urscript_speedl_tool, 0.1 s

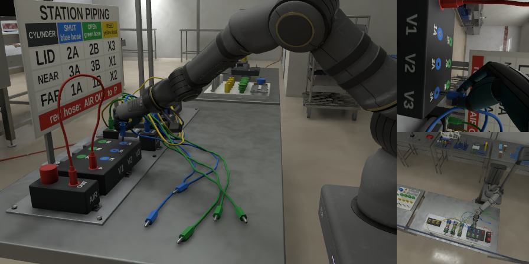R -188 265 833, -33 71 62, -94 -16 -31, 2, tips 10 30 105, 13 50 106, 5 38 53. Base. Camera 357, 0 31 95, 100 0 0

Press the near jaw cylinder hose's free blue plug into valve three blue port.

speedl(in_tool([0.025, -0.003, 0.021, 0.00, 0.00, 0.00]), a=5)
rq_move(255)
set_thumb([0.000, 0.000, 0.000])
set_index([0.000, 0.000, 0.000])
set_middle([0.000, 0.000, 0.000])
set_base([0.000, 0.000, 0.00])
